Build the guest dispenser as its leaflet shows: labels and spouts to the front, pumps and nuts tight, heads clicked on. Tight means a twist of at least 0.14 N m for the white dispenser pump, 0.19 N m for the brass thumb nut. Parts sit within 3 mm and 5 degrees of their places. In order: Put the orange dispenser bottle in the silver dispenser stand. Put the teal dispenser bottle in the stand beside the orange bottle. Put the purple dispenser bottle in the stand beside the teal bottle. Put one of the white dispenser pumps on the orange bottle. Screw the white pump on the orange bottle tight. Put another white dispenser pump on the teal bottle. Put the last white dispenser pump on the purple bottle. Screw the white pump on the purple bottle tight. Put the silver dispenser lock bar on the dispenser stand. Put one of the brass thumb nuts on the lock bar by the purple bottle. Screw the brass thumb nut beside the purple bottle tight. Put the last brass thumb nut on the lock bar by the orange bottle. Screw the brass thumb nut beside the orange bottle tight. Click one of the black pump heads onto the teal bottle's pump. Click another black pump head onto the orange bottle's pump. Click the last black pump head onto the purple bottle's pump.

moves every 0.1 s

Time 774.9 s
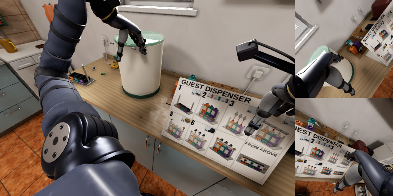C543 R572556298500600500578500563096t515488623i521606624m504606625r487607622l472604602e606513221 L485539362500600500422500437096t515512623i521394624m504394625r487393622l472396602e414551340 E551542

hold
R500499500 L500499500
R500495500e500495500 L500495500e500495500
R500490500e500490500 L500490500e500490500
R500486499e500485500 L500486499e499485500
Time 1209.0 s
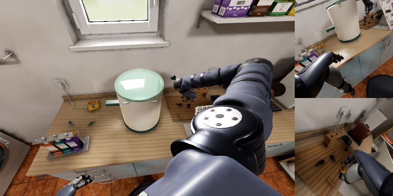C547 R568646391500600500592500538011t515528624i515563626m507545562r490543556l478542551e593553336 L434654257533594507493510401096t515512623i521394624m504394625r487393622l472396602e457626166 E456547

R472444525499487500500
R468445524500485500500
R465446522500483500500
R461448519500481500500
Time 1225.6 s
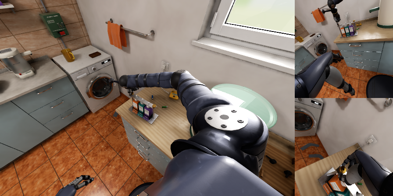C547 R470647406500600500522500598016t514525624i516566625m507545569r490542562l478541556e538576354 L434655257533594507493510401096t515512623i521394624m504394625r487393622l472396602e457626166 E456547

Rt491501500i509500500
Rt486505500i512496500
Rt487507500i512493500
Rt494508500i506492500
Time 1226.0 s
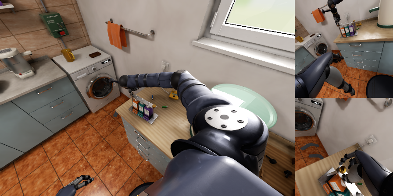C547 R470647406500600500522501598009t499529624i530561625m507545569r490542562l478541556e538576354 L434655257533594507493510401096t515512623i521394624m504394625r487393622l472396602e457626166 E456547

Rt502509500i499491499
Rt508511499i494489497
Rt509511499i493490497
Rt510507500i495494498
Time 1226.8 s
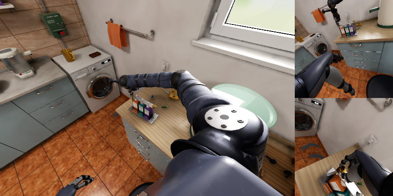C547 R470647406500600500521500598007t505530625i524559626m507545569r490542562l478541556e538576354 L434655257533594507493510401096t515512623i521394624m504394625r487393622l472396602e457626166 E456547

Rt511509497i494493496
Rt511511497i495492497
Ri497491497
Rt508512496
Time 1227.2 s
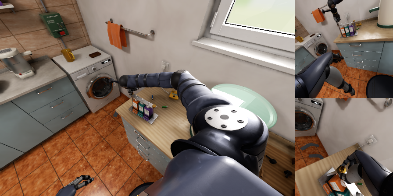C547 R470647406500600500522500598010t513528625i516562626m507545569r490542562l478541556e537576354 L434655257533594507493510401096t515512623i521394624m504394625r487393622l472396602e457626166 E456547

Rt502498499i499503500
Rt500496500i499505500
Rt498496500i501505500
Rt493499500i506502500
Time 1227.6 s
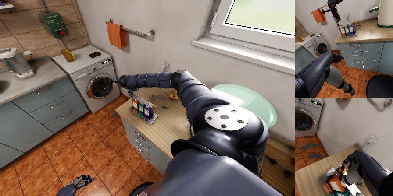C547 R470647406500600500522500598017t513524624i516567626m507545569r490542562l478541556e538576354 L434655257533594507493510401096t515512623i521394624m504394625r487393622l472396602e457626166 E456547

Rt488503500i512497500
Rt486507500i513493500
Rt491508500i509492500
Rt499509500i501492499
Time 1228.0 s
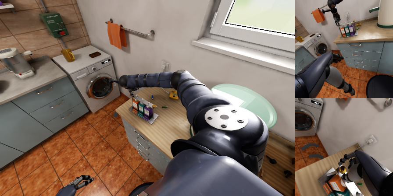C547 R470647406500600500522501598008t499530625i530561626m507545569r490542562l478541556e537576354 L434655257533594507493510401096t515512623i521394624m504394625r487393622l472396602e457626166 E456547

Rt506511499i495490497
Rt509511499i493489497
Rt510507499i495493498
Rt510507499i496494498
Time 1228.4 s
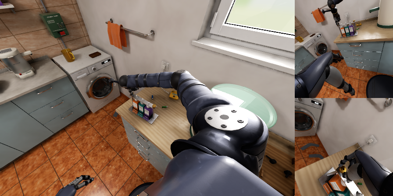C547 R470647406500600500522500598002t501533624i527556626m507545569r490542562l478541556e538576354 L434655257533594507493510401096t515512623i521394624m504394625r487393622l472396602e457626166 E456547

Rt511507499i496494497
Rt511507498i495494497
R500500500t511508498i494494497
Rt511509497i494493497
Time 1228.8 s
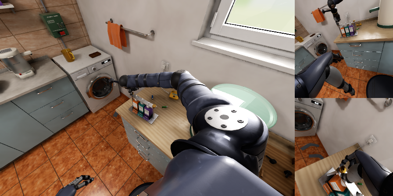C547 R470647406500600500521500598007t506530625i523559626m507545569r490542562l478541556e538576354 L434655257533594507493510401096t515512623i521394624m504394625r487393622l472396602e457626166 E456547

Rt511511497i495492497
Rt510512497i496491497
hold
Rt503500499i498502499
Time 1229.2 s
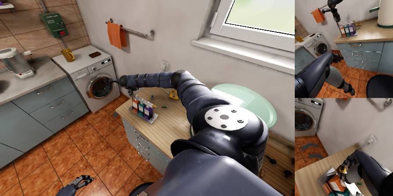C547 R470647406500600500522500598010t513528625i516562626m507545569r490542562l478541556e537576354 L434655257533594507493510401096t515512623i521394624m504394625r487393622l472396602e457626166 E456547

Rt501497499i499505499
Rt500496500i500505500
Rt496498500i504503500
Rt490501500i510499500
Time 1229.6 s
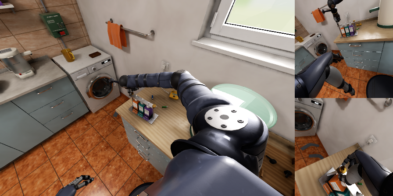C547 R470647406500600500522500598017t511524624i518567625m507545569r490542562l478541556e538576354 L434655257533594507493510401096t515512623i521394624m504394625r487393622l472396602e457626166 E456547

Rt486506500i513494500
Rt487508500i511493500
Rt495508500i504492500
Rt504510499i498491498
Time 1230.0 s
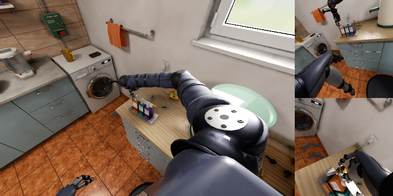C547 R470647406500600500522501598004t498532625i530558626m507545569r490542562l478541556e538576354 L434655257533594507493510401096t515512623i521394624m504394625r487393622l472396602e457626166 E456547

Rt510511499i494489497
Rt511507500i495492498
hold
Rt510507499i495494498
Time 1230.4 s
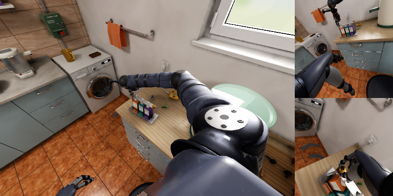C547 R470647406500600500522500598002t502533625i527556625m507545569r490542562l478541556e537576354 L434655257533594507493510401096t515512623i521394624m504394625r487393622l472396602e457626166 E456547

Rt510507498
Rt511508498i494494497
Rt511509497i494493496
Rt511510497i494493496
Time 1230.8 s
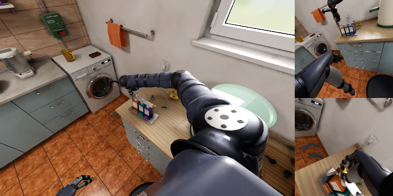C547 R470647406500600500522500598009t507529625i521560626m507545569r490542562l478541556e538576354 L434655257533594507493510401096t515512623i521394624m504394625r487393622l472396602e457626166 E456547

Rt511511497
Ri497491497
Rt504500499i497501500
Rt501498499i498504500
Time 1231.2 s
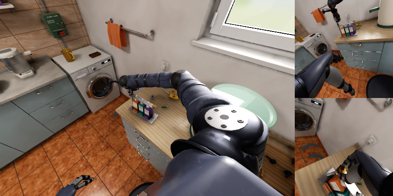C547 R470647406500600500522500598012t513527624i515563626m507545569r490542562l478541556e537576354 L434655257533594507493510401096t515512623i521394624m504394625r487393622l472396602e457626166 E456547

Rt501496499i500505500
Rt498497500i502503500
Rt492500500i507501500
Rt487504500i512496500
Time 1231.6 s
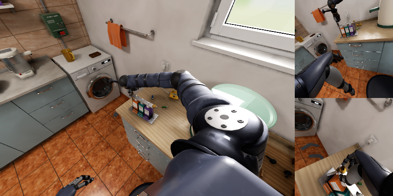C547 R470647406500600500522500598016t508525624i520566626m507545569r490542562l478541556e538576354 L434655257533594507493510401096t515512623i521394624m504394625r487393622l472396602e457626166 E456547

Rt487508500i513493500
Rt493508500i508492500
Rt500509500i500491499
Rt507511499i494489497
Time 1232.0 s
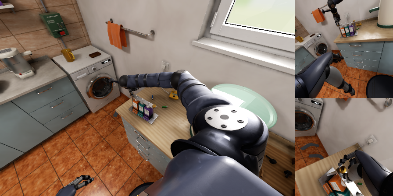C547 R470647406500600499522501598002t499533624i529556625m507545569r490542562l478541556e538576354 L434655257533594507493510401096t515512623i521394624m504394625r487393622l472396602e457626166 E456547

Rt509511499i493489497
Rt510507500i495494498
Rt510506499
Rt511507499i496494497
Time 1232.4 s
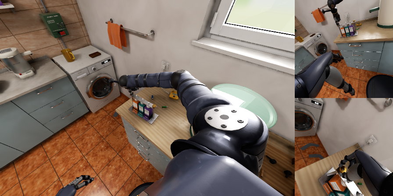C547 R470647406500600500522500598004t503532625i526557626m507545569r490542562l478541556e538576354 L434655257533594507493510401096t515512623i521394624m504394625r487393622l472396602e457626166 E456547

Rt511508498i495494497
Rt511508498i494494497
Rt511509497i494493497
Rt510511497
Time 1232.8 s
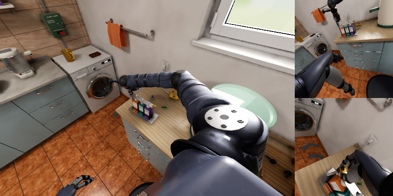C547 R470647406500600500522500598010t509528625i519561626m507545569r490542562l478541556e538576354 L434655257533594507493510401096t515512623i521394624m504394625r487393622l472396602e457626166 E456547

Rt509512496i496491496
hold
Rt502499500i498502500
Rt500496500i500505500
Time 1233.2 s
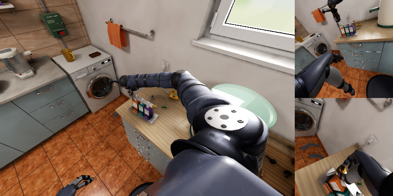C547 R470647406500600500522500598012t514527625i515563626m507545569r490542562l478541556e538576353 L434655257533594507493510401096t515512623i521394624m504394625r487393622l472396602e457626166 E456547

Rt499496500i501505500
Rt494498499i505502500
Rt489502499i511498500
Rt486506500i513494500
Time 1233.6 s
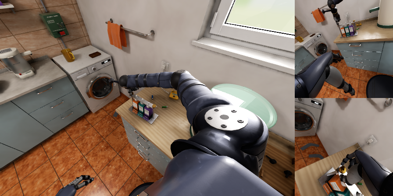C547 R470647406500600500522500598015t506525624i524565626m507545569r490542562l478541556e538576354 L434655257533594507493510401096t515512623i521394624m504394625r487393622l472396602e457626166 E456547

Rt490508500i510492500
Rt497509500i503492499
Rt505511499i496490498
Rt509511499i493489497
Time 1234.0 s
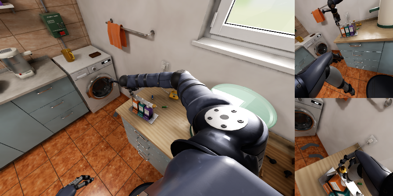C547 R470647406500600499522501598001t500534624i528555625m507545569r490542562l478541556e537576354 L434655257533594507493510401096t515512623i521394624m504394625r487393622l472396602e457626166 E456547

Rt510507500i495493498
Rt510507500
Rt510507499i496494497
Rt511507498i495494497
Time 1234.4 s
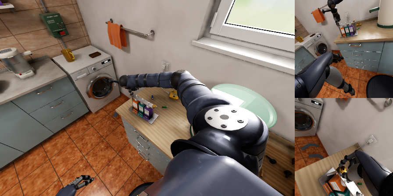C547 R470647406500600500521501598004t503532625i526557625m507545569r490542562l478541556e538576354 L434655257533594507493510401096t515512623i521394624m504394625r487393622l472396602e457626166 E456547

Rt511508498i494494497
Rt511509497i494493497
Rt511510497i495492497
Rt511511497i496491497
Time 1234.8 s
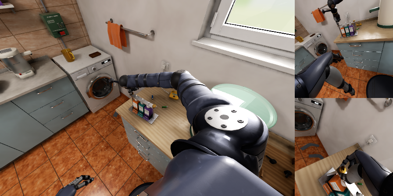C547 R470647406500600500522500598010t510528625i519561626m507545569r490542562l478541556e538576354 L434655257533594507493510401096t515512623i521394624m504394625r487393622l472396602e457626166 E456547

hold
Rt503500500i497502500
Rt501497499i499504499
Rt500496499i499505499
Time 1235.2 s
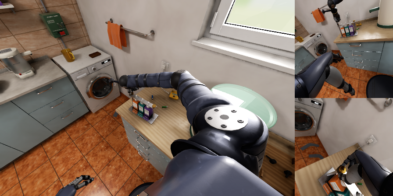C547 R470647406500600500521500598014t514526624i516564625m507545569r490542562l478541556e538576354 L434655257533594507493510401096t515512623i521394624m504394625r487393622l472396602e457626166 E456547

Rt497498500i503503500
Rt491500500i509500500
Rt486505500i513495500
Rt487508500i512493500
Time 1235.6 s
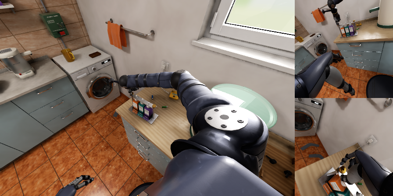C547 R470647406500600500522501598013t502527624i527564625m507545569r490542562l478541556e537576354 L434655257533594507493510401096t515512623i521394624m504394625r487393622l472396602e457626166 E456547

Rt494508500i506493500
Rt502510500i498491499
Rt509511499i494489497
Rt510511499i494489497
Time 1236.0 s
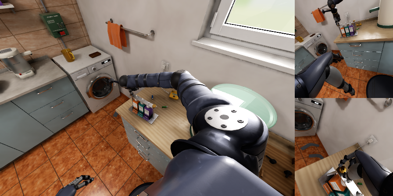C547 R470647406500600499522501598001t500534625i528555625m507545569r490542562l478541556e538576354 L434655257533594507493510401096t515512623i521394624m504394625r487393622l472396602e457626166 E456547

Rt510507499i496494498
Rt510506499i495494498
Rt511506498i495494497
Rt511507498i495494497
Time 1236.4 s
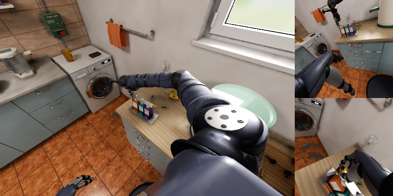C547 R470647406500600500522500598005t503531625i525557626m507545569r490542562l478541556e538576354 L434655257533594507493510401096t515512623i521394624m504394625r487393622l472396602e457626166 E456547

Rt511509498i494494497
Rt511510497i494493497
Rt511511497i495492497
Ri496491497
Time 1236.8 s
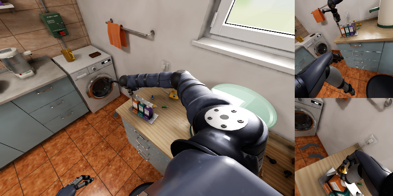C547 R470647406500600500522500598010t512528625i518561626m507545569r490542562l478541556e538576354 L434655257533594507493510401096t515512623i521394624m504394625r487393622l472396602e457626166 E456547

hold
Rt501499500i498503500
Rt500496499i500505500
Rt498496499i502505499
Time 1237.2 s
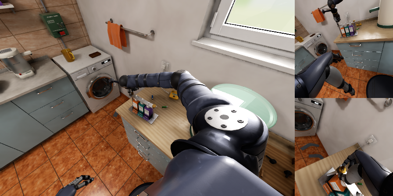C547 R470647406500600500522500598014t514526625i515564626m507545569r490542562l478541556e538576354 L434655257533594507493510401096t515512623i521394624m504394625r487393622l472396602e457626166 E456547

Rt493499500i507502500
Rt488503500i512497500
Rt486507500i513493500
Rt491508500i508492500
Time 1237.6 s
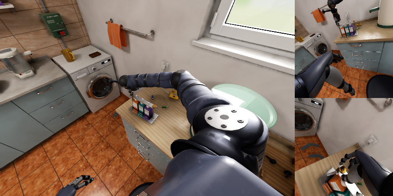C547 R470647406500600500522501598012t502527624i528563626m507545569r490542562l478541556e537576354 L434655257533594507493510401096t515512623i521394624m504394625r487393622l472396602e457626166 E456547

Rt499509500i501492499
Rt506511499i495490498
Rt510511499i494489497
Rt510507499i495493498
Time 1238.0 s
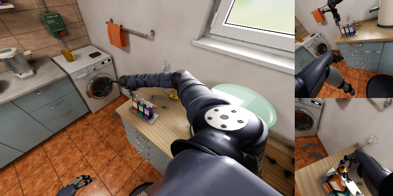C547 R470647406500600499522501598001t501534624i528555625m507545569r490542562l478541556e537576354 L434655257533594507493510401096t515512623i521394624m504394625r487393622l472396602e457626166 E456547

Rt510506499
Rt510507499i495494497
Rt511508498i495494497
Rt511508498i494494497
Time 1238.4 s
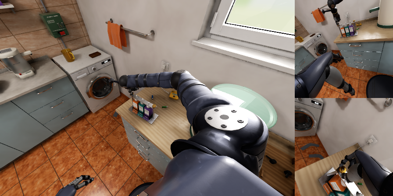C547 R470647406500600500521500598006t505530625i524558626m507545569r490542562l478541556e538576354 L434655257533594507493510401096t515512623i521394624m504394625r487393622l472396602e457626166 E456547

Rt512509497i495493497
Rt511510497i495492497
Rt510512497i496491497
hold
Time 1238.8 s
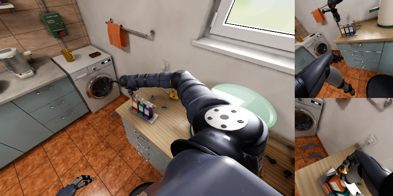C547 R470647406500600500522500598011t513528625i517562626m507545569r490542562l478541556e537576353 L434655257533594507493510401096t515512623i521394624m504394625r487393622l472396602e457626166 E456547

Rt502500499i498502499
Rt500497499i499505499
Rt500496500i500505500
Rt496498500i504503500
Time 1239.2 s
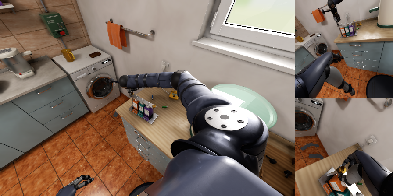C547 R470647406500600500522500598016t514525624i516567625m507545569r490542562l478541556e538576354 L434655257533594507493510401096t515512623i521394624m504394625r487393622l472396602e457626166 E456547

Rt490501500i510499500
Rt486506500i513494500
Rt488508500i512493500
Rt495508500i504492500
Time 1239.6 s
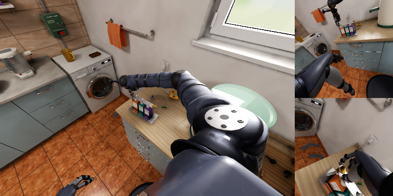C547 R470647406500600500522501598010t500529624i530562626m507545569r490542562l478541556e537576354 L434655257533594507493510401096t515512623i521394624m504394625r487393622l472396602e457626166 E456547

Rt504510499i497491498
Rt509511499i493488497
Rt511508500i495492498
Ri496494498
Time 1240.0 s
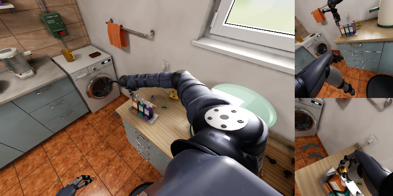C547 R470647406500600500522500598002t501533625i527556625m507545569r490542562l478541556e537576354 L434655257533594507493510401096t515512623i521394624m504394625r487393622l472396602e457626166 E456547

Rt510507499i496494497
Rt510507498i495494497
Rt511508498i494494497
Rt512508497i494493497
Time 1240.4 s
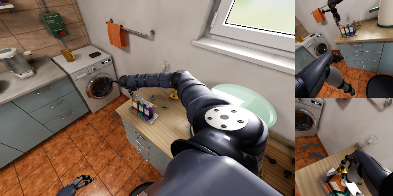C547 R470647406500600500521500598007t505530625i523559626m507545569r490542562l478541556e538576354 L434655257533594507493510401096t515512623i521394624m504394625r487393622l472396602e457626166 E456547

Rt511510497i494493497
Rt510511497
Rt509512497i497491497
Rt503500500i497501500
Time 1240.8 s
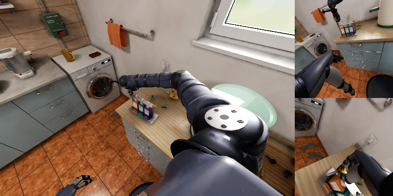C547 R470647406500600500522500598011t513528625i516562626m507545569r490542562l478541556e537576354 L434655257533594507493510401096t515512623i521394624m504394625r487393622l472396602e457626166 E456547

Rt501498499i498504500
Rt501496499i500505500
Rt498497499i502503499
Rt493500500i508501500
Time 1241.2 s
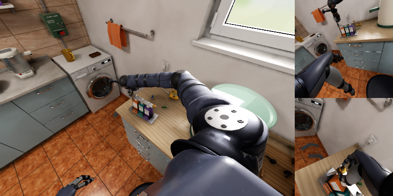C547 R470647406500600500522500598016t513524624i516566626m507545569r490542562l478541556e538576354 L434655257533594507493510401096t515512623i521394624m504394625r487393622l472396602e457626166 E456547

Rt487504500i512496500
Rt487507500i513493500
Rt492508500i507492500
Rt500509500i500492499
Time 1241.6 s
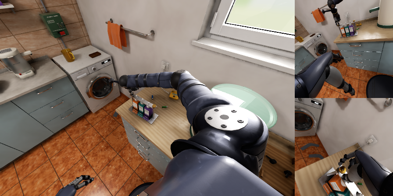C547 R470647406500600500522501598006t499531624i531559626m507545569r490542562l478541556e538576354 L434655257533594507493510401096t515512623i521394624m504394625r487393622l472396602e457626166 E456547

Rt507511499i494489497
Rt509511499i493489497
Rt510507500i495493498
Rt510506500i496494498
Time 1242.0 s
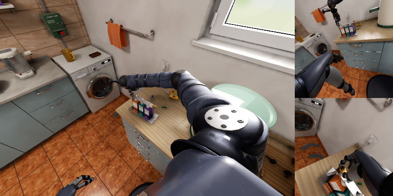C547 R470647406500600500521500598002t501534624i527556626m507545569r490542562l478541556e538576354 L434655257533594507493510401096t515512623i521394624m504394625r487393622l472396602e457626166 E456547

Rt511507499i496494497
Rt511508498i495494497
Rt511508497i494494496
Rt511509497i494493497
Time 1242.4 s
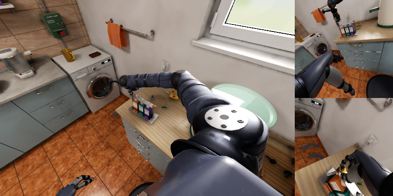C547 R470647406500600500521500598008t507529625i521560625m507545569r490542562l478541556e538576354 L434655257533594507493510401096t515512623i521394624m504394625r487393622l472396602e457626166 E456547

Rt511510497i495492497
Rt510512497i497491497
hold
Rt501499500i498502500
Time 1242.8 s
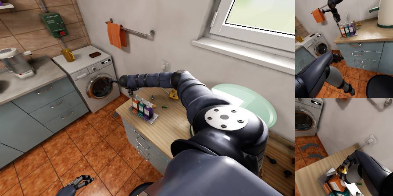C547 R470647406500600500522500598011t514528625i516562626m507545569r490542562l478541556e537576354 L434655257533594507493510401096t515512623i521394624m504394625r487393622l472396602e457626166 E456547

Rt500496499i499505500
Rt499496499i500505500
Rt495498500i506502500
Rt489502500i511498500
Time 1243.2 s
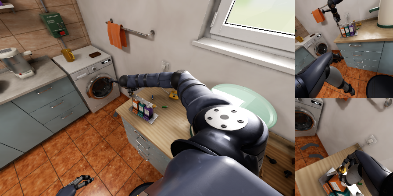C547 R470647406500600500522500598017t512524624i517567626m507545569r490542562l478541556e538576354 L434655257533594507493510401096t515512623i521394624m504394625r487393622l472396602e457626166 E456547

Rt486507500i513494500
Rt489509500i509492500
Rt497509500i503492499
Rt505510500i496490498
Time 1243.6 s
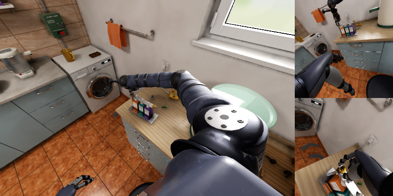C547 R470647406500600499522501598003t499533624i530557625m507545569r490542562l478541556e538576354 L434655257533594507493510401096t515512623i521394624m504394625r487393622l472396602e457626166 E456547

Rt510511499i494489497
Rt511507500i495493498
Rt510506499
Rt510506499i495494497
